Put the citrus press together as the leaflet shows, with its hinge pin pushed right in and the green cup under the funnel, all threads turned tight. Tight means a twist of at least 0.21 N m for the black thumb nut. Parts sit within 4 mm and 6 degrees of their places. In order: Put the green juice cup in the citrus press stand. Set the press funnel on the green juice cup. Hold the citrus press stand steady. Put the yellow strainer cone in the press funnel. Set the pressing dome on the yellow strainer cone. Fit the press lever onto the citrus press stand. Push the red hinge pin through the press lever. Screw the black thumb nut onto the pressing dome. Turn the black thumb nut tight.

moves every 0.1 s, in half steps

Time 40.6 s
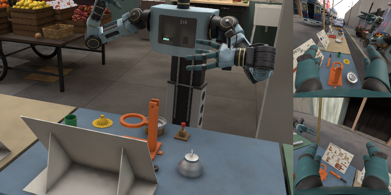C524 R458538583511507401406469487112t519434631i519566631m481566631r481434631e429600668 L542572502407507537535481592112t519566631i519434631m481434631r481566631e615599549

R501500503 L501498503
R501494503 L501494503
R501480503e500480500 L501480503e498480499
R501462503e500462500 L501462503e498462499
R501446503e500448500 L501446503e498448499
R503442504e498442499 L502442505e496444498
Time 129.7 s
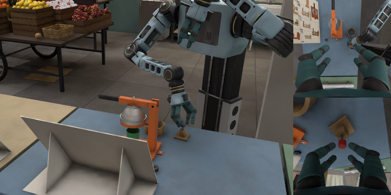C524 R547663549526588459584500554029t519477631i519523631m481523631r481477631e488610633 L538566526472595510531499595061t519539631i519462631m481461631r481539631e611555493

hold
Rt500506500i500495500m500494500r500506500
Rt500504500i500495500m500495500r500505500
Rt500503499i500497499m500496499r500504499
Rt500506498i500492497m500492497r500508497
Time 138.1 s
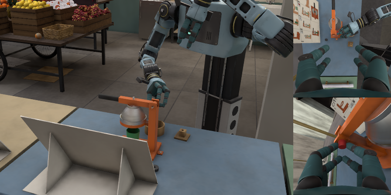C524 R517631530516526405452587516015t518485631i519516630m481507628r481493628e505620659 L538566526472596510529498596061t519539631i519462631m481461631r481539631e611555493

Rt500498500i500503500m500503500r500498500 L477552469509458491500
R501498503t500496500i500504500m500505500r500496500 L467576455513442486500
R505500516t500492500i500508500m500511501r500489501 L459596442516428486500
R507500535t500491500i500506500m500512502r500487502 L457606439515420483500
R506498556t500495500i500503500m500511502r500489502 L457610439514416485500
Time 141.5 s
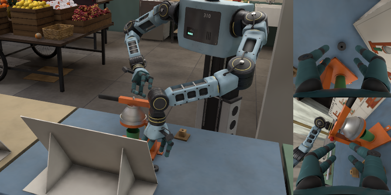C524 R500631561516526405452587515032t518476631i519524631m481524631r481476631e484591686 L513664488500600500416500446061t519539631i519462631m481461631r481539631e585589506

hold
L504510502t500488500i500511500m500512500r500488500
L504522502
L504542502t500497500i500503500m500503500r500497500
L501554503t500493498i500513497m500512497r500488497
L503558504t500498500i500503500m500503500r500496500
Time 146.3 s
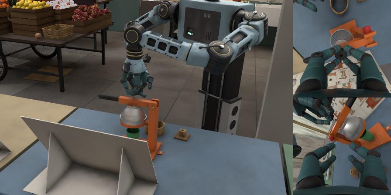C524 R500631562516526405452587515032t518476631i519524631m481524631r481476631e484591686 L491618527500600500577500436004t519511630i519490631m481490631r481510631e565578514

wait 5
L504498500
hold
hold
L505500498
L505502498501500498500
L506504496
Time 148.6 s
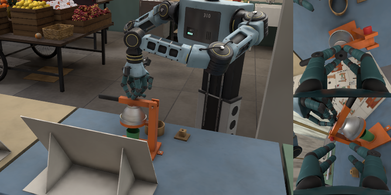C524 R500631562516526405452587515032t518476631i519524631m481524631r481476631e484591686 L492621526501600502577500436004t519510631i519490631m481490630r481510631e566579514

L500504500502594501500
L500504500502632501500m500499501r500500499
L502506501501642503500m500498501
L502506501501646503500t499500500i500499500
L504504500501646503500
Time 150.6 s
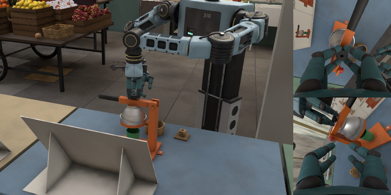C524 R500631562516526405452587515032t518476631i519524631m481524631r481476631e484591686 L491621527502600501506498600003t519512630i519492630m481492629r481511631e565568511

L504504497503646504500t500496499i500503499m500503500r500494498
L504504497503646504500t500495499i500504498m500504499r500493497
L504504497502646501500t500496499i500503499m500502500r500494498
L504504497502646501500t500498499i500501499m500499500r500496498
L504504497502638501500i500501500r500498499
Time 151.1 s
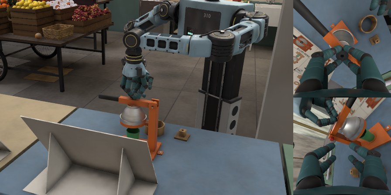C524 R500631562516526405452587515032t518476631i519524631m481524631r481476631e484591686 L491621526501600501591498542002t519510631i519492629m481493629r481510631e566566510

L504504497502598501500t499498500m500498501
Li500501501m500497502
L504502497500518500500m500498501
Lt500500499i500500501m500498501r500499499
Li500499500m500498501
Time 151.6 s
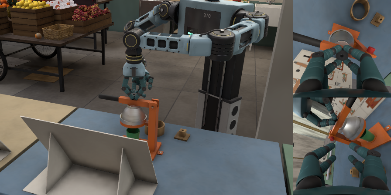C524 R500631562516526405452587515032t518476631i519524631m481524631r481476631e484591686 L491621526501600501600498500003t519510631i519491630m481492629r481510630e565566510

Lm500497501r500499500
Lt499501500i500498500m500496501r500501500
L503502499500498500500t499505501i500494501m500492502r500505501
L501500498500496500500t499509500i500489501m500488502r500509500
L501500498500494500500t500510500i500488501m500487502r500510500
L501500498500470500500i500488501m500487502r500507500
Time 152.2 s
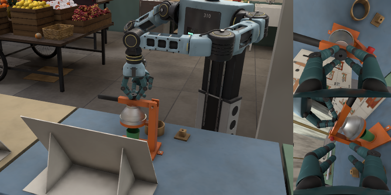C524 R500631562516526405452587515032t518476631i519524631m481524631r481476631e484591686 L491621526502600501600498502018t518519631i519484630m481485630r481518631e565566510

L501500498498428499500i500491501m500489501
L502498501498388499500i500496500m500496500
L504498502498366499500i500500501m500499500e498514504
L504498500498356499500i500502500m500502500
L504498500498352499500
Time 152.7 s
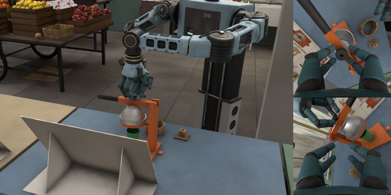C524 R500631562517526405452587515032t518476631i519524631m481524631r481476631e484591686 L491621526502600502571498570028t519522631i519477631m481477631r481521631e565567511

L504500500497352496500
L504500500497352496500
L504500500496352498500
L504498502496350498500
L504498502498350499500
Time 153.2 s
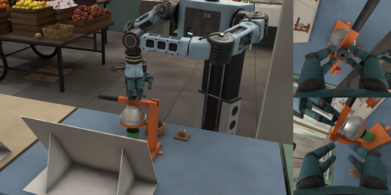C524 R500631562517526405452587515032t518476631i519524631m481524631r481476631e484591686 L491622526502600501469499595027t519522631i519478631m481478631r481521631e565569511

L503498499498352499500
L503500499496352498500
L503500499496352498500
L504500502497350496500
L504498502499350497500
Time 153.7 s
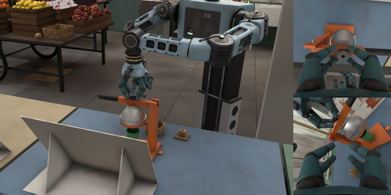C524 R500631562516526405452587515032t518476631i519524631m481524631r481476631e484591686 L491622526502600501401501515027t519522631i519478631m481478631r481521631e565571511

L504498502499352497500e496518507
L503498499496352498500
L503500499496352498500
L504500500497352496500
L504500502499352497500
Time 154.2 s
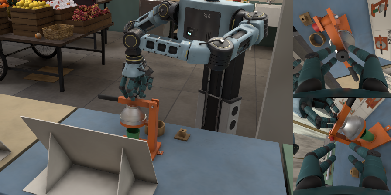C524 R500631562517526405452587515032t518476631i519524631m481524631r481476631e484591686 L491621526502600501443502418027t519522631i519478631m481478631r481521631e565574512

L504500502499350497500
L503500499496350498500
L503498499496350498500
L503498499496352498500
L504498500499352497500
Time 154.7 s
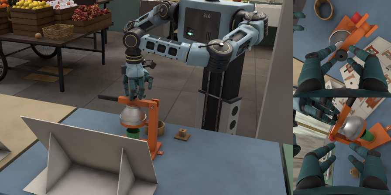C524 R500631562517526405452587515032t518476631i519524631m481524631r481476631e484591686 L491621526501600501548500412027t519522631i519478631m481478631r481521631e565577513

L504500500499378497500e496518512
L504500500498424499500
hold
hold
L503498499
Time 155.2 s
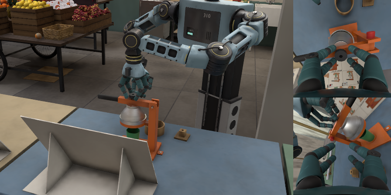C524 R500631562516526405452587515032t518476631i519524631m481524631r481476631e484591686 L491622526502600501587499451027t519522631i519478631m481478631r481521631e565579515

hold
Lt500495500i500506500m500506500r500495500
L504498502502502501500t500497500i500504499m500503499r500497499
L504496502502504501500t500491497i500516495m500516495r500484495
L504496502500506500500t500496500i500505500m500504500r500496500
Lm500497501r500498501
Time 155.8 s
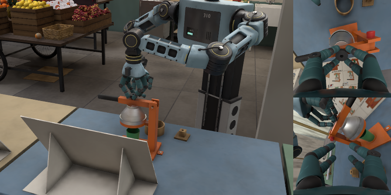C524 R500631562516526405452587515032t518476631i519524631m481524631r481476631e484591686 L491621526502600502586499449011t519514629i519488629m481487629r481513629e565579515

L502496501500504500500t500499502i500501502r500505502
L502496501500512500500t500497501
L502498501502548501500t500495498i500509496m500510497r500491497
L504500500501590503500t500485493i500524488m500527489r500474488
L504502500503624504500t500479488i500533479m500536480r500464479
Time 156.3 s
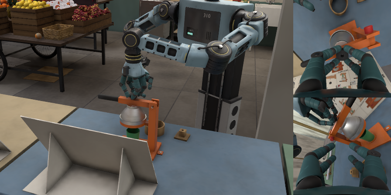C524 R500631562517526405452587515032t518476631i519524631m481524631r481476631e484591686 L491621526502600502571500429000t519509629i519493629m481490629r481510629e565578514

L504502500503640504500t500487493i500522487m500523488r500475487
L504502500504646502500t499490496i500519490m500518491r500479489
L504502500502648501500t499493497i500515492m500515493r500482491
L503504499501648503500t499494498i500514493m500513494r500483492
L503504499503650504500t499495498i500511494m500511495r500485494
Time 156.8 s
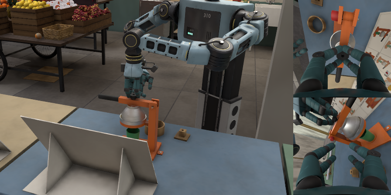C524 R500631562516526405452587515032t518476631i519524631m481524631r481476631e484591686 L491621526502600501472502404000t520506628i519495629m481493629r481509629e565574512

L503504499503650504500t499496499i500509496m500509496r500487495
L502504501502650501500t499497499i500507497m500507497r500489496
L502504501502648501500t499498500i500505498m500506498r500491497
L502504501502648501500t499499500i500504498m500504498r500493497
L502504501503648504500t499500500i500502499m500503499r500494498
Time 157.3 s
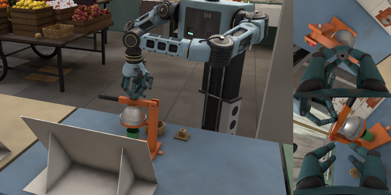C524 R500631561516526405452587515032t518476631i519524631m481524631r481476631e484591686 L491621526502600501402502482000t519507629i519493629m481492629r481510630e565571512

L501506503503650504500t499501501i500501500m500501500r500496499
L501506503504650502500t499502501i500501500m500501500r500497499
L503506504504650502500i500501500m500501500
L503506504504650502500t499502501i500499500m500501500r500498499e497498501
L503506504503650504500t499503501i500499501m500499500r500499500
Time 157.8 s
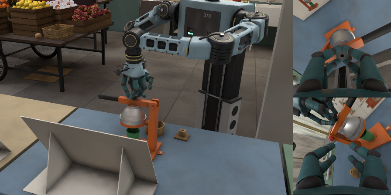C524 R500631561516526405452587515032t518476631i519524631m481524631r481476631e484591686 L491621526502600501440500580000t519508629i519492629m481491630r481510630e565569511

L503506504503650504500i500499501
L504506502504650502500
L504506502502648501500t500501501i500501500m500501500r500498499
L504504502502648501500i500502500m500502500r500497499
L504504502504650502500m500503499
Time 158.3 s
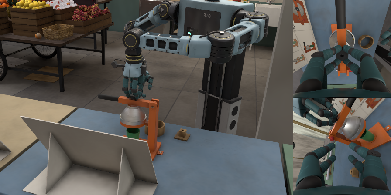C524 R500631562516526405452587515032t518476631i519524631m481524631r481476631e484591686 L491621526501600501544499590001t519509630i519492630m481490630r481510630e565567510

L504506502504650502500m500502500
L504506502504650502500i500501500m500501500r500498499
L504506502502640501500i500499500r500499499
L504506502502600501500t499501500m500499500r500499500
Lt499502501m500499501r500500501
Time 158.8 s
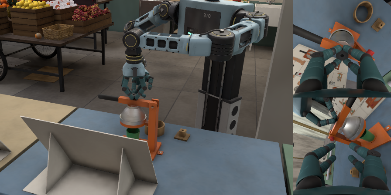C524 R500631562516526405452587515032t518476631i519524631m481524631r481476631e484591686 L491621526501600501600499508001t519509630i519491630m481491630r481510630e565566510

Li500499501
L504504502500504500500r500499500
hold
Lr500500499
L503500499
hold
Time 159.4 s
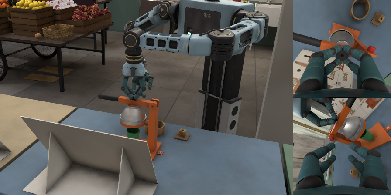C524 R500631562516526405452587515032t518476631i519524631m481524631r481476631e484591686 L491621526501600501600499499002t519510631i519491630m481491630r481511630e565565510

hold
hold
L504500500500500500500
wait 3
L504502502500498500500i500498500r500500501
L503504504500496500500t500504501i500495501m500496501r500503501
L505504504500494500500t500509500i500490501m500491501r500508501
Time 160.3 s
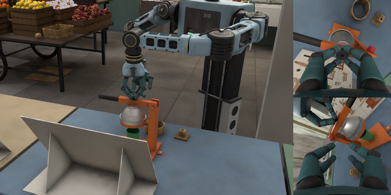C524 R500631562517526405452587515032t518476631i519524631m481524631r481476631e484591686 L491621526501600501600499501006t519512631i519490630m481490630r481511631e565565510

L505504504500488500500t500511500i500488501m500488501r500511501
L503502504500450500500t500508500i500490501m500489501r500510500
L504498502498408499500m500492500r500505500
L502498501499374497500i500498500m500497500
L504498500499360497500
